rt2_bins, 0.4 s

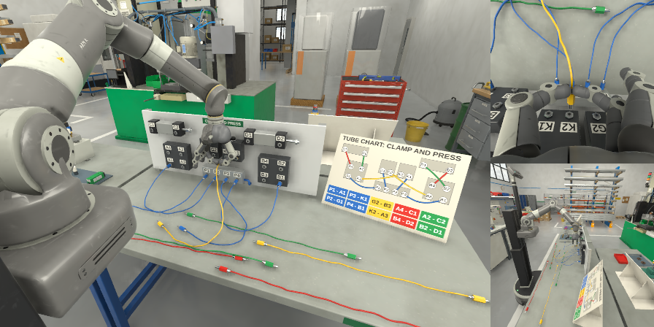R 667 -84 949, 0 -1 -100, 13 99 -1, 1, tips 0 -14 158, 30 94 176, 0 10 161, -30 94 176. Base. Camera -166 -378 1392, 87 19 -45, 21 -98 -2

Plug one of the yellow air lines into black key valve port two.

0 130 128 127 128 128 128 255 128 128 128 128 128 128 128 128 128 128 128 128 128 128 128
